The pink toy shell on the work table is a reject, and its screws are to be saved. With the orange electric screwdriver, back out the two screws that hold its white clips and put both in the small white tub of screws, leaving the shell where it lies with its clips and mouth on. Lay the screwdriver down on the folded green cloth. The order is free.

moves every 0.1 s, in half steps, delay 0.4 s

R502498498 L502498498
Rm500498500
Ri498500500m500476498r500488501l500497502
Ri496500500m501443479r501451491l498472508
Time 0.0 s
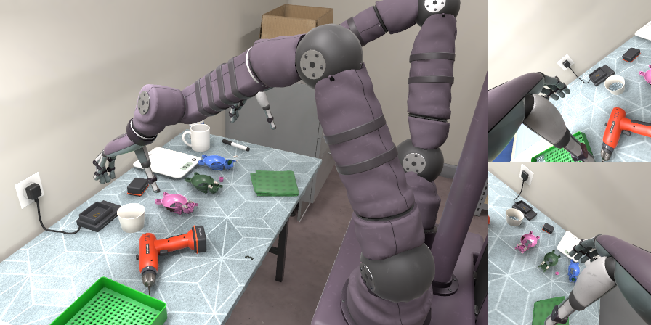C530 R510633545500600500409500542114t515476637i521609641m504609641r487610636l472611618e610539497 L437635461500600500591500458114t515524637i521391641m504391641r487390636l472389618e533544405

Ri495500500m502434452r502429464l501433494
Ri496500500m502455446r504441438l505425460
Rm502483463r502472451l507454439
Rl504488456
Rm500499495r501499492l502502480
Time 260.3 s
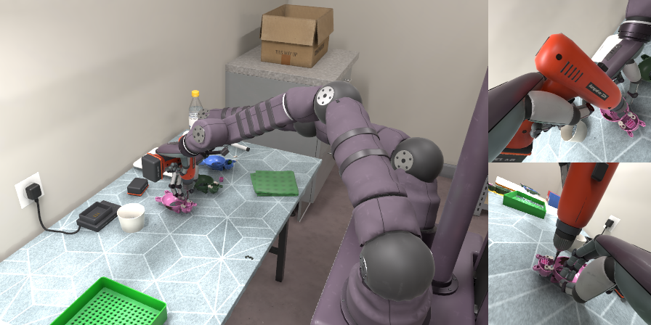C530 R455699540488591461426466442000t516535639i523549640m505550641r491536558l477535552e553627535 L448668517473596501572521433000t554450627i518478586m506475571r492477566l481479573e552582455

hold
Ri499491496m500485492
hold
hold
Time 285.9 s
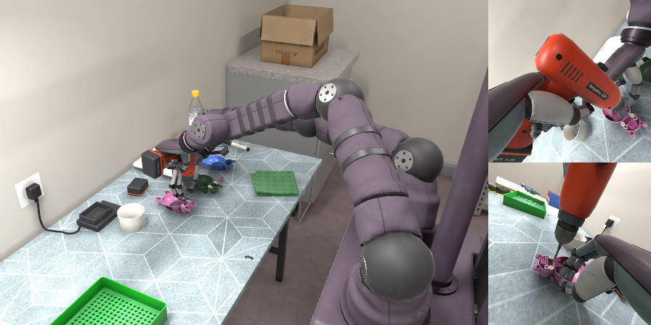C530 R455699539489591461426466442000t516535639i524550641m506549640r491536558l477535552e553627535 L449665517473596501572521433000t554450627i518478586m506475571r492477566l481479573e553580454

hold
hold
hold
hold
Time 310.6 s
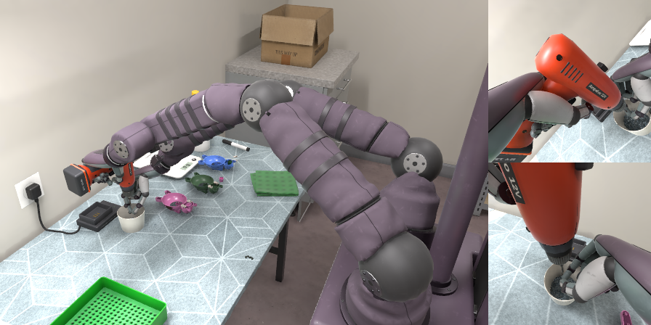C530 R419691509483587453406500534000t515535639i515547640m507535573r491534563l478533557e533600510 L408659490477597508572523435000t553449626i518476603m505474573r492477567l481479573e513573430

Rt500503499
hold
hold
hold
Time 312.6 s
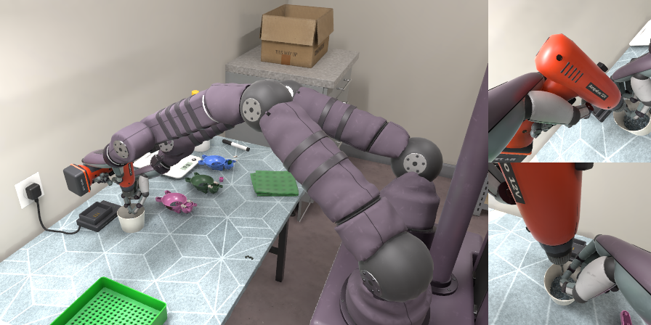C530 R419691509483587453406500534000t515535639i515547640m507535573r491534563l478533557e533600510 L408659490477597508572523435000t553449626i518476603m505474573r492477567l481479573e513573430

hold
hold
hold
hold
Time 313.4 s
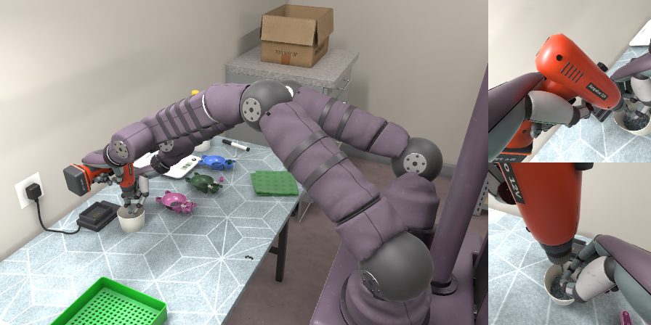C530 R419691509483587453406500534000t515535639i515547640m507535573r491534563l478533557e533600510 L408659490477597508572523435000t553449626i518476603m505474573r492477567l481479573e513573430

hold
hold
hold
hold
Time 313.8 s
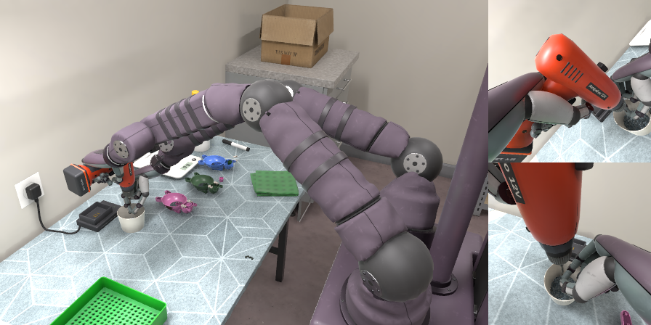C530 R419691509483587453406500534000t515535639i515547640m507535573r491534563l478533557e533600510 L408659490477597508572523435000t553449626i518476603m505474573r492477567l481479573e513573430

hold
hold
hold
hold
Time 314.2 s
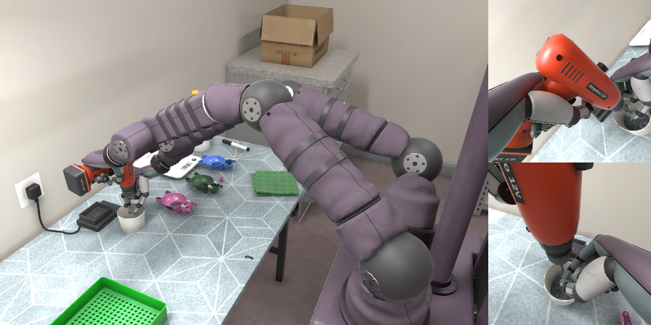C530 R419691509483587453406500534000t515535639i515547640m507535573r491534563l478533557e533600510 L408659490477597508572523435000t553449626i518476603m505474573r492477567l481479573e513573430

hold
hold
hold
hold
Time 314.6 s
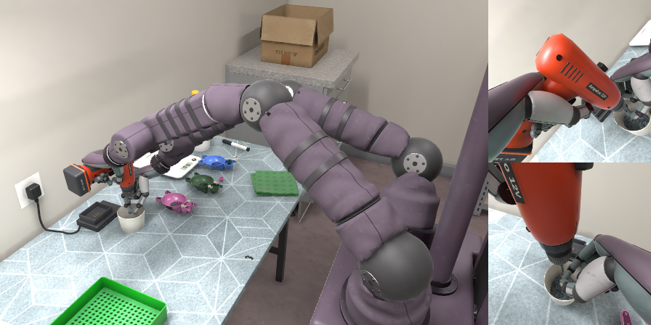C530 R419691509483587453406500534000t515535639i515547640m507535573r491534563l478533557e533600510 L408659490477597508572523435000t553449626i518476603m505474573r492477567l481479573e513573430

hold
hold
hold
hold
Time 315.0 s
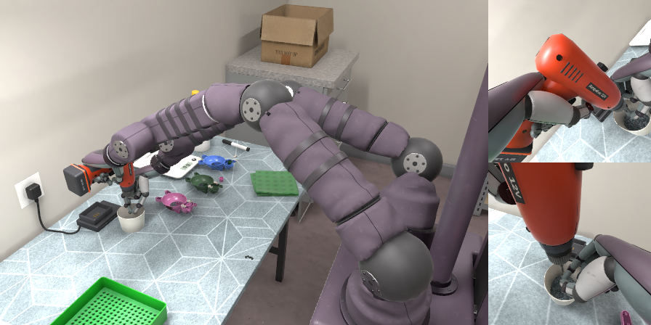C530 R419691509483587453406500534000t515535639i515547640m507535573r491534563l478533557e533600510 L408659490477597508572523435000t553449626i518476603m505474573r492477567l481479573e513573430

hold
hold
hold
hold
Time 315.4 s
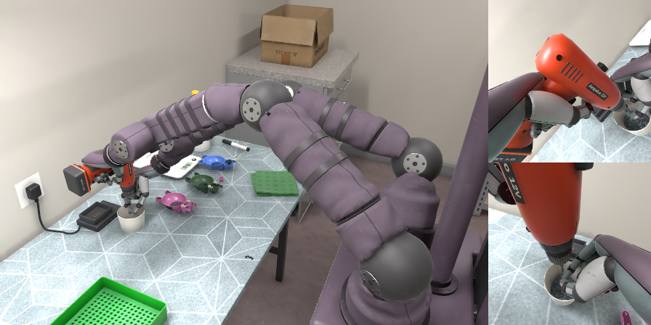C530 R419691509483587453406500534000t515535639i515547640m507535573r491534563l478533557e533600510 L408659490477597508572523435000t553449626i518476603m505474573r492477567l481479573e513573430

hold
hold
hold
hold
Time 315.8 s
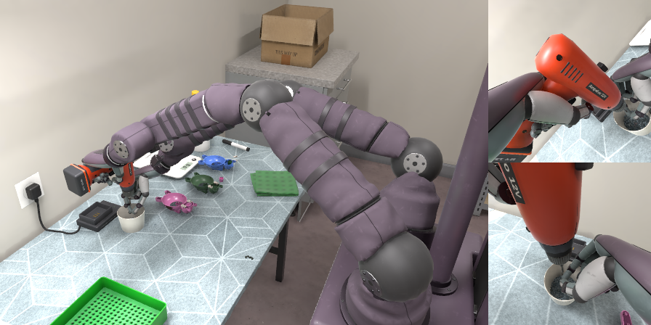C530 R419691509483587453406500534000t515535639i515547640m507535573r491534563l478533557e533600510 L408659490477597508572523435000t553449626i518476603m505474573r492477567l481479573e513573430

hold
hold
hold
hold
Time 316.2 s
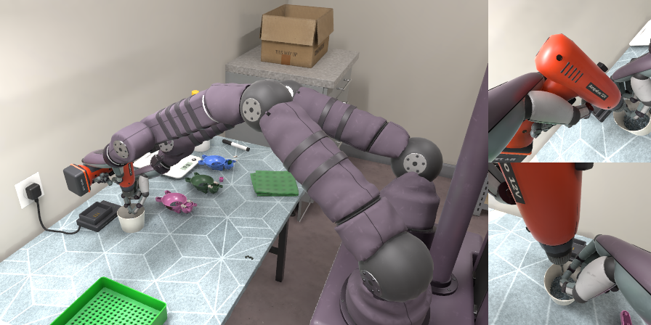C530 R419691509483587453406500534000t515535639i515547640m507535573r491534563l478533557e533600510 L408659490477597508572523435000t553449626i518476603m505474573r492477567l481479573e513573430

hold
hold
Ri501497499
hold
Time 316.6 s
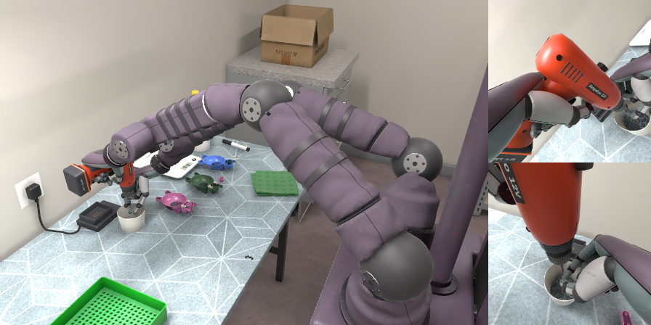C530 R419691509483587453406500534000t515535639i515547640m507535573r491534563l478533557e533600510 L408659490477597508572523435000t553449626i518476603m505474573r492477567l481479573e513573430

Ri500497499
hold
hold
hold
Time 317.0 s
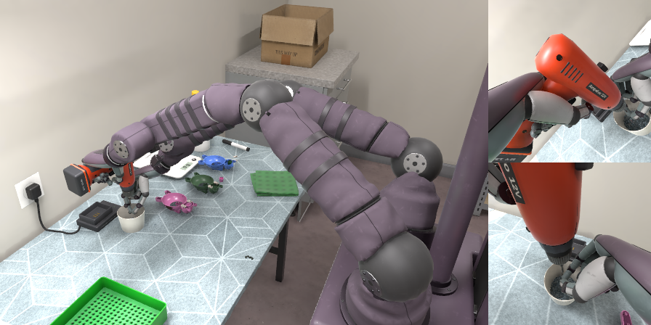C530 R419691509483587453406500534000t515535639i516547640m507535573r491534563l478533557e533600510 L408659490477597508572523435000t553449626i518476603m505474573r492477567l481479573e513573430

hold
hold
hold
hold
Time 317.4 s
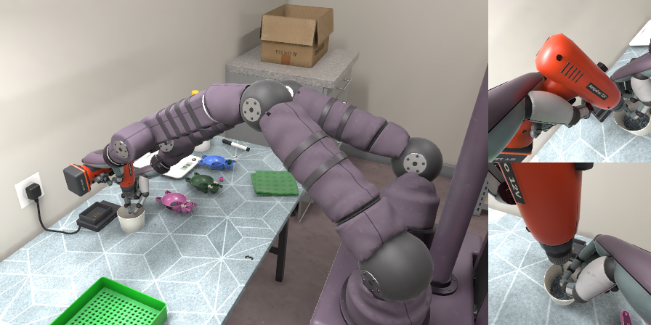C530 R419691509483587453406500534000t515535639i515547640m507535573r491534563l478533557e533600510 L408659490477597508572523435000t553449626i518476603m505474573r492477567l481479573e513573430

hold
hold
hold
hold
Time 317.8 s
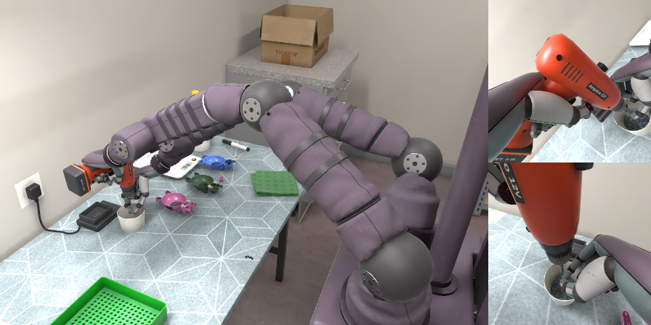C530 R419691509483587453406500534000t515535639i515547640m507535573r491534563l478533557e533600510 L408659490477597508572523435000t553449626i518476603m505474573r492477567l481479573e513573430

hold
hold
hold
hold
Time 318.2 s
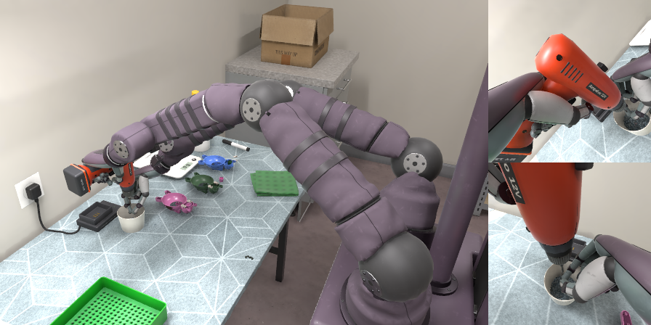C530 R419691509483587453406500534000t515535639i515547640m507535573r491534563l478533557e533600510 L408659490477597508572523435000t553449626i518476603m505474573r492477567l481479573e513573430

hold
hold
hold
hold
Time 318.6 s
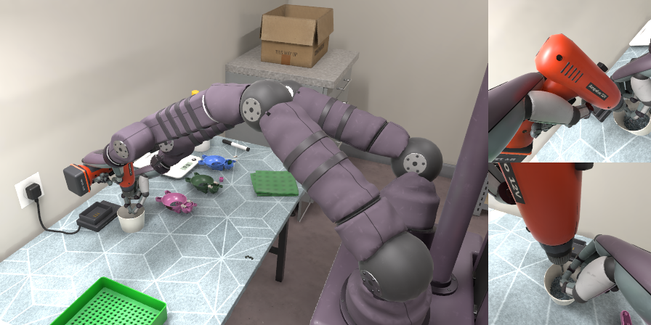C530 R419691509483587453406500534000t515535639i515547640m507535573r491534563l478533557e533600510 L408659490477597508572523435000t553449626i518476603m505474573r492477567l481479573e513573430

hold
hold
Ri501498499
hold
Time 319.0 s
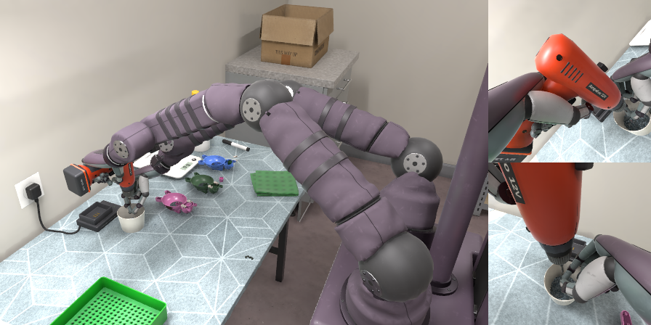C530 R419691509483587453406500534000t515535639i515547640m507535573r491534563l478533557e533600510 L408659490477597508572523435000t553449626i518476603m505474573r492477567l481479573e513573430

hold
hold
hold
hold
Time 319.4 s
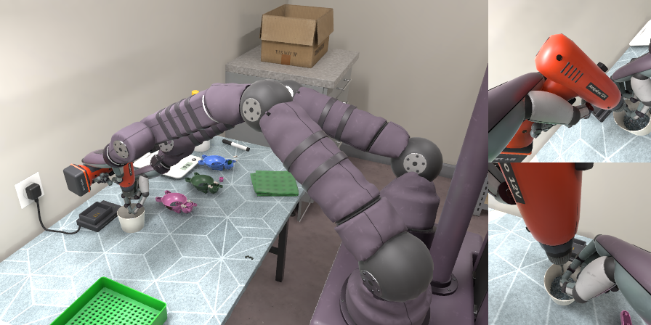C530 R419691509483587453406500534000t515535639i515547640m507535573r491534563l478533557e533600510 L408659490477597508572523435000t553449626i518476603m505474573r492477567l481479573e513573430

hold
hold
hold
hold
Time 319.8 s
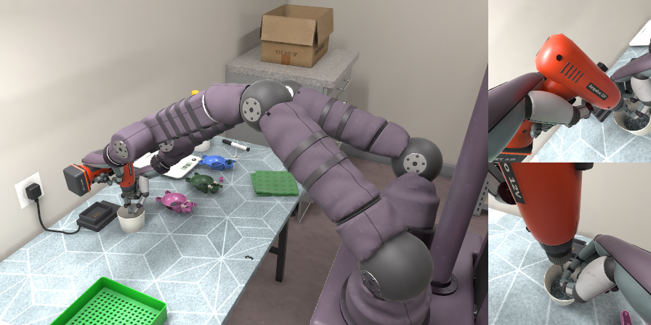C530 R419691509483587453406500534000t515535639i516547640m507535573r491534563l478533557e533600510 L408659490477597508572523435000t553449626i518476603m505474573r492477567l481479573e513573430

hold
hold
hold
Ri500497499
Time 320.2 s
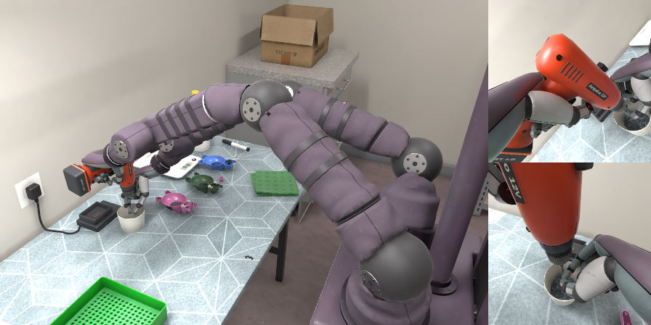C530 R419691509483587453406500534000t515535639i516547640m507535573r491534563l478533557e533600510 L408659490477597508572523435000t553449626i518476603m505474573r492477567l481479573e513573430

hold
hold
hold
L500490488500502500500
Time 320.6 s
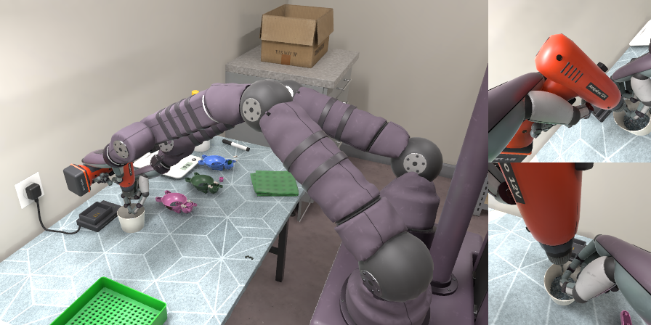C530 R419691509483587453406500534000t515535639i516547640m507535573r491534563l478533557e533600510 L408659490477597508572523435000t553449626i518476603m505474573r492477567l481479573e513573430

L497486474500504500500
R502492500 L490478451498508500500
R504486503 L482472428496512499500
R505474509 L475464402494516499500
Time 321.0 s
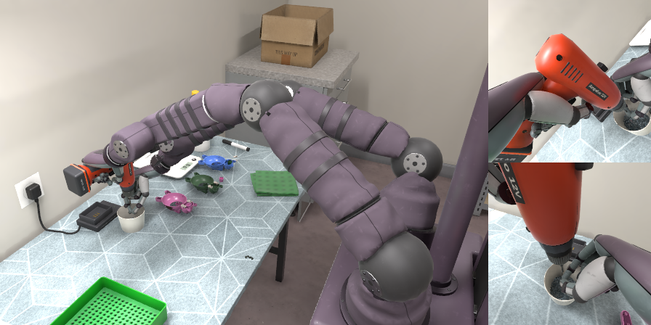C530 R419691509483587453406500534000t515535639i516547640m507535573r491534563l478533557e533600510 L408659490477597508572523435000t553449626i518476603m505474573r492477567l481479573e513573430

R508462513 L473458387494520499500
R510452517 L470454375492522499500
R513446519502504498500 L469452371492522499500
R516450516505510495500 L467450369492522499500
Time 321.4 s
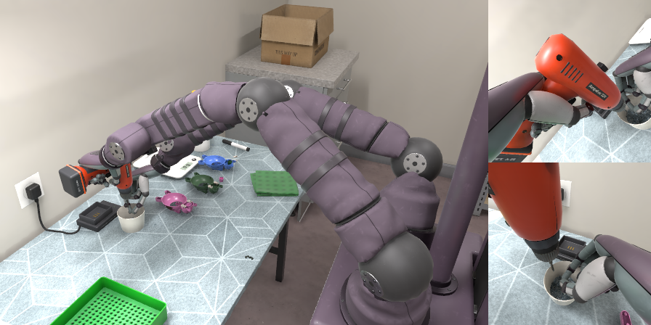C530 R420691509483586453406500534000t515535639i516547640m507535573r491534563l478533557e533599510 L407658485476597507570522432000t553449626i518476603m505474573r492477567l481479573e511570425

R520458512511516491500 L467452371492522499500
R526472499516524486500 L470454379494522499500
R529484494520534483500 L474458392494518499500
R533492488524540481500 L481466414496514499500
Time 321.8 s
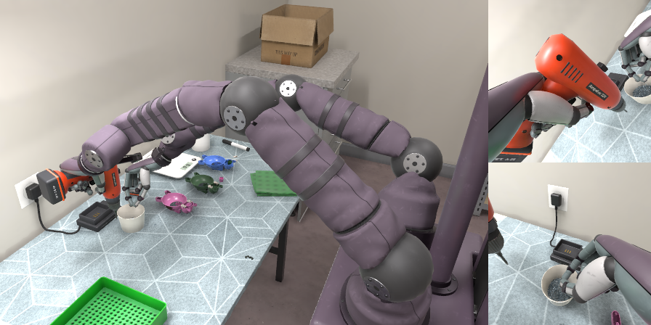C530 R421685511483587453406500535000t515535639i516547640m507535573r491534563l478533557e535595511 L402653467477597505563519424000t553449626i518476603m505474573r492477567l481479573e504565407

R535496487527546478500 L488472439498510498500
R535496487529546476500 L493480465
R533496488531548476500 L500488482
R531494488531548478500
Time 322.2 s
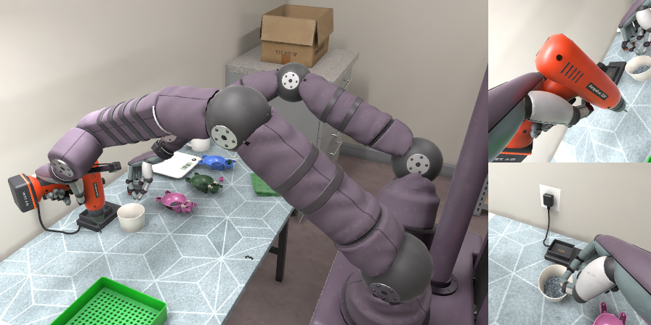C530 R424681512484590460410503544000t515535639i516547640m507535573r491534563l478533557e534585502 L397647449477597503554515417000t553449626i518476603m505474573r492477567l481479573e500563391

R530496486531548478500
R526496486530544480500 L504492499500500500500
R524498487528540480500
R519500489522530485500
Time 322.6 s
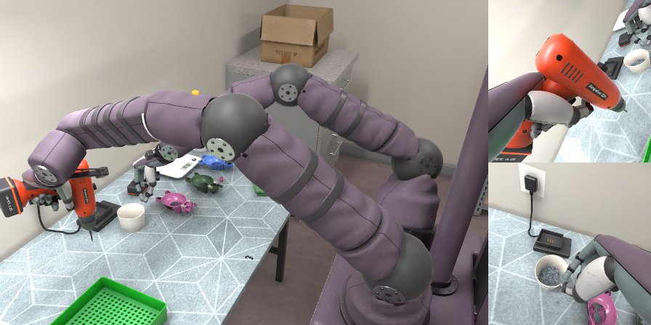C530 R429682511488596476424506564000t515535639i516547640m507535573r491534563l478533557e529580475 L395644441477597503550514415000t553449626i518476603m505474573r492477567l481479573e499563385

R515500492517522488500
R509498495511514492500
hold
Ri500498499
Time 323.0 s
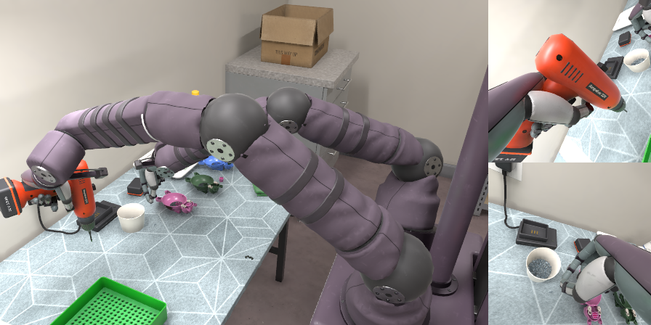C530 R434682510495600492441503581000t515535639i516547640m507535573r491534563l478533557e526586452 L395644440477597503550514415000t553449626i518476603m505474573r492477567l481479573e499563385

hold
hold
hold
hold
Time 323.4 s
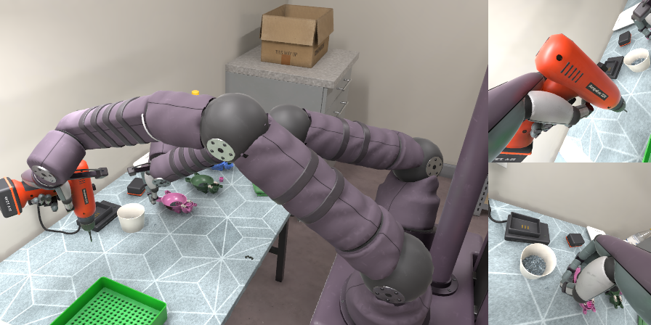C530 R435682509500600500450500587000t515535639i516547640m507535573r491534563l478533557e525591446 L395644440477597503550514414000t553449626i518476603m505474573r492477567l481479573e499563385

R504500503 L504492503
R505502505 L505492505
hold
R504500503
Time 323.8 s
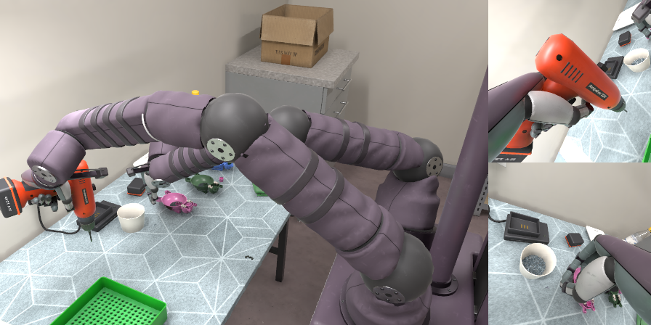C530 R435682509500600500450500587000t515535639i515547640m507535573r491534563l478533557e525592445 L395644440477597503550514414000t553449626i518476603m505474573r492477567l481479573e499563385

hold
hold
hold
hold
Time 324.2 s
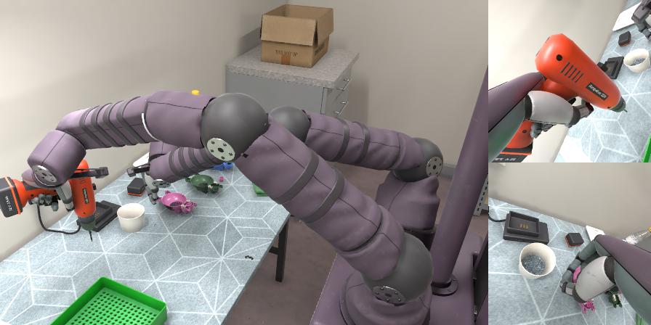C530 R436682510500600500450500587000t515535639i515547640m507535573r491534563l478533557e525592445 L395644441477597503550514414000t553449626i518476603m505474573r492477567l481479573e499563385

hold
hold
Ri500499500
Rt500493502i499511503
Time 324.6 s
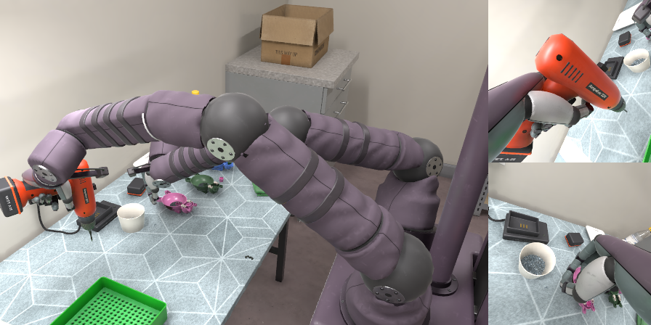C530 R436682510500600500450500587000t515535639i515547640m507535573r491534563l478533557e525592445 L395644441477597503550514414000t553449626i518476603m505474573r492477567l481479573e499563385

Rt500472505i498533505m500500502r500500502
Rt499455503i497548503m500499504r500499504l500500502
Rt501453498i499546499m499500506r500499506l500499504
Rt501469495i502527497m499500505r500499505l500499505
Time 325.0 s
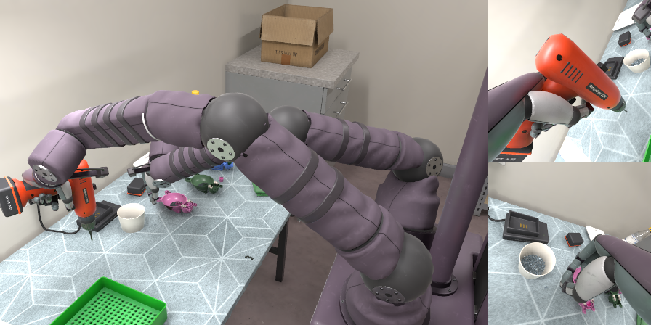C530 R436682510500600500450500587000t515535639i515548640m507535573r491534563l478533557e525592445 L395644441477597503550514414000t553449626i518476603m505474573r492477567l481479573e499563385

Rt501481494i503516496
hold
Rt500496498i500504498
Rt500499500
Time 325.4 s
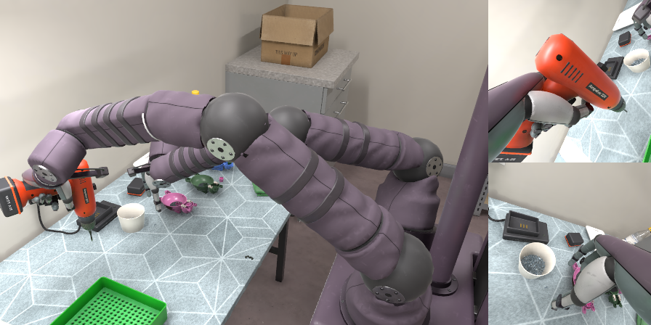C530 R436682510500600500450500587057t514493643i513595645m507535577r491533567l478533559e525592445 L395644441477597503550514414000t553449626i518476603m505474573r492477567l481479573e499563385

hold
hold
Rt500509502i500494500
Rt500512503i500487500
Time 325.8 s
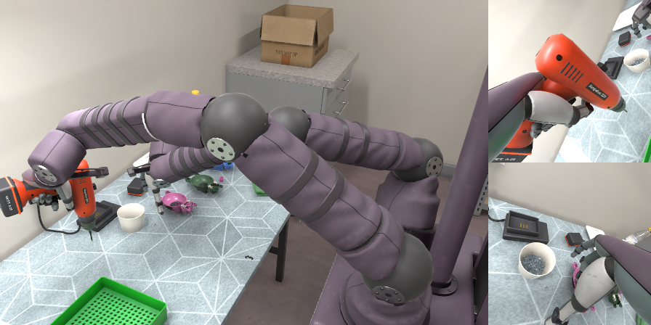C530 R436682510500600500450500587083t515475637i515610641m506535580r491532570l478532563e525592445 L395644441477597503550514414000t553449626i518476603m505474573r492477567l481479573e499563385

Rt500514502i500488500
Rt499515501i500488500
Rt499512500i500488500
Rt500509497i500488498
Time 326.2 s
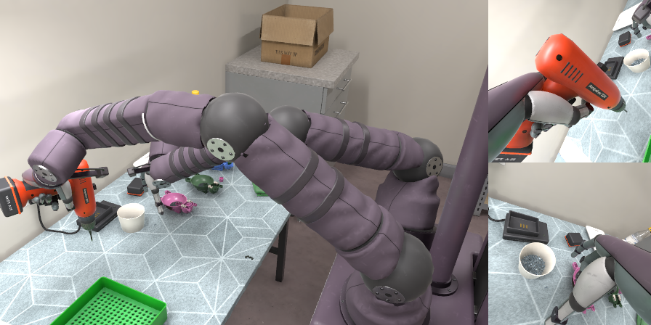C530 R436682510500600500450500587080t515477638i515609641m506535580r491532570l478532563e525592445 L395644441477597503550514414000t553449626i518476603m505474573r492477567l481479573e499563385

Rt500509491i500488492
Rt500511484i500487484
Rt500510485i500488485
Rt500512491i500489491
